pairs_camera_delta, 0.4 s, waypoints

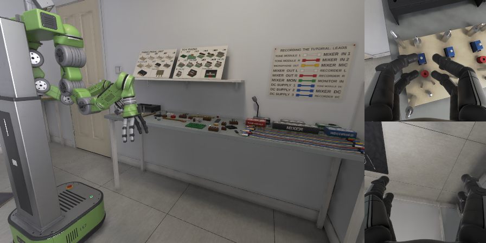R -221 65 817, 16 98 15, 23 -18 96, 126, tips 18 -74 147, 18 74 147, -18 74 147, -18 -74 147. L -557 -136 1591, 36 69 63, 76 18 -63, 24, tips 18 20 147, 18 -20 146, -18 -20 147, -18 20 146. Base. Camera 1107, 2 -97 -24

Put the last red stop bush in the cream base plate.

R: position x=+0 y=+0 z=+0 rotation rx=+0.1 ry=+0.0 rz=+0.1 index index_x=+0 index_y=+0 index_z=+0 middle middle_x=+0 middle_y=+0 middle_z=+0 ring ring_x=+0 ring_y=+0 ring_z=+0 | L: position x=-13 y=-42 z=-41 rotation rx=-0.1 ry=+0.0 rz=+0.0 grip=+1 thumb thumb_x=+0 thumb_y=+1 thumb_z=+0 index index_x=+0 index_y=+0 index_z=+0 middle middle_x=+0 middle_y=+0 middle_z=+0 ring ring_x=+0 ring_y=-1 ring_z=-1 | base forward=+0 left=+0 turn_left=+0.0
